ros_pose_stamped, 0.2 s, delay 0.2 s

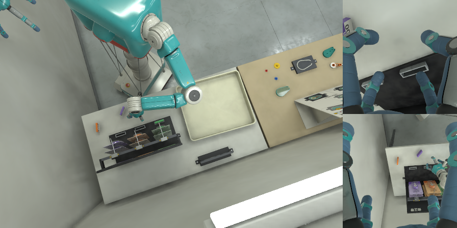R 333 -68 620, 0 0 -100, 0 100 0, 126, tips 0 -73 123, 72 0 123, 0 72 123, -72 0 123. L 369 317 84, 7 -8 -99, -91 41 -10, 70, tips 0 42 123, 42 0 123, 0 -42 123, -43 0 123. Base. Camera 413 577 1201, -13 -8 -99, -53 85 0
right_pose: {position: {x: 0.3330, y: -0.0685, z: 0.6199}, orientation: {x: -0.001, y: 1.000, z: -0.002, w: 0.001}}
right_gripper: {position: 0.1261}
right_thumb: {thumb_x: 0.0000, thumb_y: -0.0726, thumb_z: 0.1232}
right_index: {index_x: 0.0724, index_y: 0.0000, index_z: 0.1233}
right_middle: {middle_x: 0.0000, middle_y: 0.0724, middle_z: 0.1233}
right_ring: {ring_x: -0.0724, ring_y: 0.0000, ring_z: 0.1233}
left_pose: {position: {x: 0.3687, y: 0.3166, z: 0.0837}, orientation: {x: -0.539, y: 0.841, z: -0.053, w: 0.009}}
left_gripper: {position: 0.0704}
left_thumb: {thumb_x: 0.0000, thumb_y: 0.0420, thumb_z: 0.1232}
left_index: {index_x: 0.0418, index_y: 0.0000, index_z: 0.1229}
left_middle: {middle_x: 0.0000, middle_y: -0.0418, middle_z: 0.1229}
left_ring: {ring_x: -0.0426, ring_y: 0.0000, ring_z: 0.1231}
base: {forward: 0.0000, left: 0.0000, turn_left: 0.000}

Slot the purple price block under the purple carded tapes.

right_pose: {position: {x: 0.3329, y: -0.0685, z: 0.6200}, orientation: {x: -0.001, y: 1.000, z: -0.002, w: 0.001}}
left_pose: {position: {x: 0.3865, y: 0.2712, z: 0.0819}, orientation: {x: -0.331, y: 0.941, z: -0.068, w: 0.008}}
left_gripper: {position: 0.0706}
left_thumb: {thumb_x: 0.0000, thumb_y: 0.0422, thumb_z: 0.1232}
left_index: {index_x: 0.0415, index_y: 0.0000, index_z: 0.1227}
left_middle: {middle_x: 0.0000, middle_y: -0.0421, middle_z: 0.1230}
left_ring: {ring_x: -0.0427, ring_y: 0.0000, ring_z: 0.1231}
base: {forward: 0.0001, left: 0.0000, turn_left: 0.000}
